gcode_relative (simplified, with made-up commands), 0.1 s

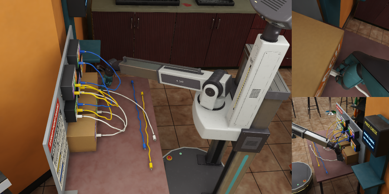R 761 -355 803, 26 59 -76, 10 -80 -59, 7, tips 13 36 122, 23 57 122, 6 58 124, -8 29 64, -17 31 56. Base. Camera 447 1151 2095, -1 -75 -66, -100 -4 6

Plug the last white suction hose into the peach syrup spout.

G91 G1 X-1.5 Y-0.8 Z0.5 A0.0 B0.0 C0.0 S0.0
M100 (base) 0.4 0.1 0.1
